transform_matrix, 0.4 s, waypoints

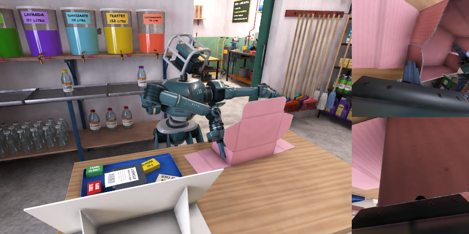R 505 38 879, 61 6 -79, -10 99 0, 2. L 401 300 902, 14 -49 -86, 10 -86 51, 0. Base. Camera 1210 -424 1429, -87 27 -40, 30 95 0
right matrix: -0.790 -0.100 0.605 0.505 -0.078 0.995 0.063 0.038 -0.609 0.003 -0.794 0.879; gripper: 0.002
left matrix: 0.985 0.095 0.143 0.401 0.155 -0.856 -0.494 0.300 0.075 0.509 -0.858 0.902; gripper: 0.000
base: 0.000 0.000 0.000

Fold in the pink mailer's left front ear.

right matrix: -0.783 -0.108 0.613 0.505 -0.082 0.994 0.070 0.038 -0.617 0.004 -0.787 0.873; gripper: 0.000
left matrix: 0.984 0.096 0.149 0.382 0.158 -0.855 -0.493 0.234 0.080 0.509 -0.857 0.903
